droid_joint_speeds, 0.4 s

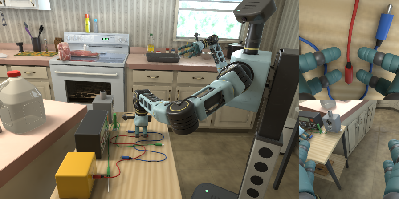R joints 21 39 27 122 -88 89 -108, 466 -270 342, 60 72 -36, 76 -65 -4, 112, tips 19 -66 131, 19 66 131, -19 66 131, -19 -66 131. L joints 47 65 -61 106 70 -83 162, 443 311 -1, 2 0 -100, 57 -82 1, 20, tips 19 18 109, 19 -18 109, -19 -18 109, -19 18 109. Torso joints 699. Base. Camera -5 1040 567, 45 -81 -39, -87 -50 4

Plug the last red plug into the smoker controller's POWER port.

[0.01, 0.00, -0.01, -0.01, -0.01, 0.00, 0.00, 0.00, 0.000, 0.000, 0.000, 0.000, 0.000, 0.000, 0.000, 0.000, 0.000, 0.000, 0.000, 0.000, -0.02, -0.03, -0.01, -0.05, -0.02, 0.03, -0.02, 0.82, 0.000, 0.000, 0.000, 0.000, 0.000, 0.000, 0.000, 0.000, 0.000, 0.000, 0.000, 0.000, 0.000, 0.000, 0.000, 0.000]
